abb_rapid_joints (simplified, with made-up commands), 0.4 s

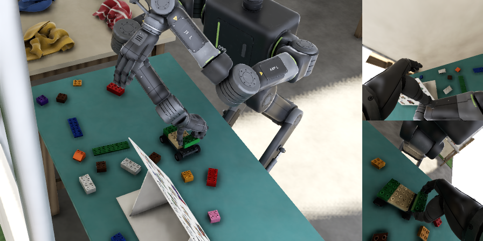R joints 92 6 -104 84 127 -77 -98, 331 54 86, 0 0 -100, -98 22 0, 58, tips 15 11 124, 23 84 125, 6 84 125, -10 43 56, -22 42 51. L joints 102 1 -60 82 55 -112 67, 500 -58 398, 0 0 -100, -100 0 0, 96, tips 15 12 123, 21 -106 124, 4 -106 125, -13 -107 122, -28 -104 102. Torso joints 260. Base. Camera 1318 796 1341, -57 -45 -69, -68 73 8
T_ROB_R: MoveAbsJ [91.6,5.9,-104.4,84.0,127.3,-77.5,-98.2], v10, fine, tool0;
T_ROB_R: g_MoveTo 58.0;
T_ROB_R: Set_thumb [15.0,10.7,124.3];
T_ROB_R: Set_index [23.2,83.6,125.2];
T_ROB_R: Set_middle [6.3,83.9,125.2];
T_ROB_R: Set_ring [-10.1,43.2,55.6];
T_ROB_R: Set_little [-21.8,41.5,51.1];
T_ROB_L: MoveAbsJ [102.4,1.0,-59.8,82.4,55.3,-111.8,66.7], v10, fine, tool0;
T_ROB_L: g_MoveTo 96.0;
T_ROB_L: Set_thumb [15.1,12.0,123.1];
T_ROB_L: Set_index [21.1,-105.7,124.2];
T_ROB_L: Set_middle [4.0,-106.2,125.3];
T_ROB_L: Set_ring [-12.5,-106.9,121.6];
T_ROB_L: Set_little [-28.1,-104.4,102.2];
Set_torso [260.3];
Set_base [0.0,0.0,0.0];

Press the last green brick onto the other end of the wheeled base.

T_ROB_R: MoveAbsJ [88.9,5.6,-105.5,82.6,125.2,-76.2,-98.8], v80, fine, tool0;
T_ROB_R: g_MoveTo 43.1;
T_ROB_R: Set_thumb [17.2,36.8,120.2];
T_ROB_R: Set_index [22.3,70.1,124.1];
T_ROB_R: Set_middle [6.0,71.3,123.1];
T_ROB_R: Set_ring [-10.2,43.5,55.4];
T_ROB_R: Set_little [-21.3,41.2,51.4];
